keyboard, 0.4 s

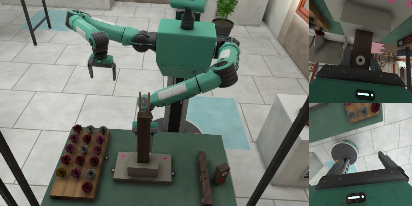R -238 746 1075, 0 100 0, -99 0 12, 110. L -12 869 702, -3 61 -79, 100 0 -3, 52. Base. Camera 1845, 3 65 76, 100 -4 0

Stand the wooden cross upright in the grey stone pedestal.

L> f15 x10
